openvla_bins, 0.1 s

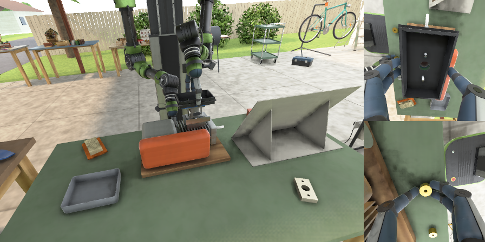R -42 32 945, 5 85 53, -12 -52 84, 21, tips 0 -19 145, 12 19 146, -12 19 146. L 49 -96 712, 6 86 52, 21 49 -84, 92, tips 0 55 146, 12 -53 146, -12 -54 147. Base. Camera 532, -6 -85 -52

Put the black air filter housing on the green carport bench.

128 125 126 128 128 128 50 128 127 128 128 127 128 128 128 128 128 128 128 128 128 128 155 128 123 130 128 132 129 128 131 129 128 128 128
